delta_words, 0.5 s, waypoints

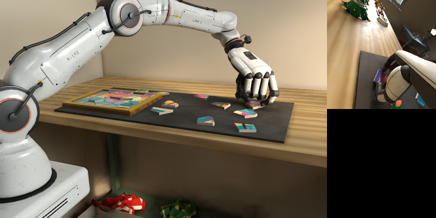R 297 297 987, 0 100 0, 57 0 -82, 27, tips 23 33 155, 24 100 157, 9 63 93, -14 59 83, -31 58 75. Camera 309, -1 29 96, 100 3 0

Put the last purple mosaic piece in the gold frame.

R up 12 close 15t500510497i501492497m500501497r500502497l500501498
